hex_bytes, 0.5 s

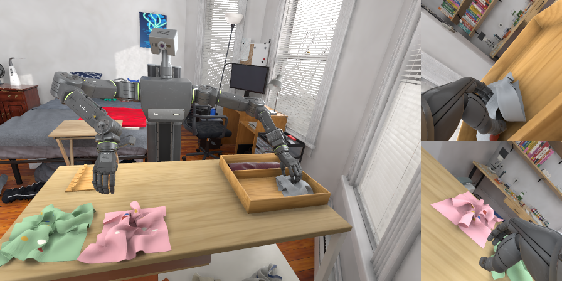R -293 427 590, 2 100 -6, 25 -7 -97, 32, tips 13 17 105, 18 62 105, 3 62 105, -11 62 103, -23 64 92. L 381 465 788, 21 94 -26, -24 31 92, 47, tips 13 -9 105, 18 -69 105, 3 -69 105, -11 -68 103, -23 -71 92. Base. Camera 499, 3 37 93, 100 -8 0

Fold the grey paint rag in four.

80080080080080080098A8008008008008008008008008008008008008008008007DA7876C27668368016C7800800800800800800800800800800800800800800800800800800
